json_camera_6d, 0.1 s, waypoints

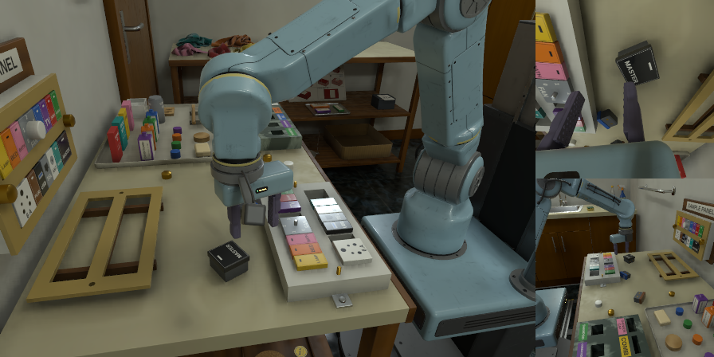R -42 72 523, -2 87 49, -88 22 -42, 51. Camera 388, 2 -87 -48
{"arm": {"position": [-0.042, 0.072, 0.523], "rotation": [0.472, 0.436, -0.766, -0.882, 0.218, -0.419], "gripper": 0.051}}

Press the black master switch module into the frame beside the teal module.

{"arm": {"position": [-0.062, 0.080, 0.511], "rotation": [0.553, 0.414, -0.723, -0.833, 0.257, -0.490], "gripper": 0.050}}
